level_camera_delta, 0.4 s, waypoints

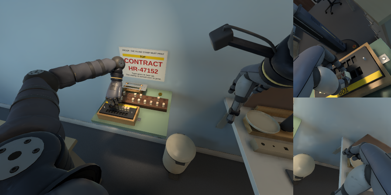R 227 224 217, 0 100 0, 52 0 85, 96, tips 15 -12 123, 21 106 124, 4 106 125, -13 107 122, -28 104 102. L -178 479 449, 1 100 -1, 19 0 98, 3, tips 15 -34 124, 16 -60 126, 6 -44 68, -10 -41 60, -22 -40 54. Camera 1352, 0 69 73, 100 0 0

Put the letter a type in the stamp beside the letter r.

R500499500500500500500 L501507500500500500497t501494498i500506498m500500500r500500500l500500500
